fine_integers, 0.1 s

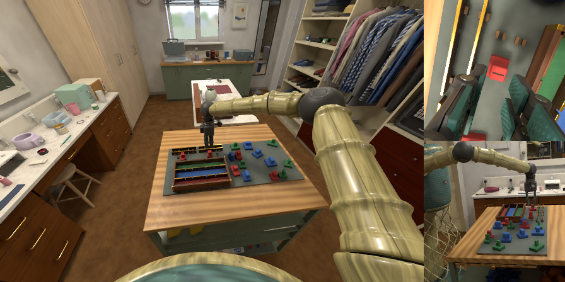R 833 90 123, -1 0 -100, -98 -22 1, 28. Base. Camera 136 7 720, 77 7 -64, 9 -100 0
83338,9029,12344,24481,-19602,-111,2800,0,0,0

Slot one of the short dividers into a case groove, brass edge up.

86976,7930,10415,24530,-19626,33,2800,5,-3,-1
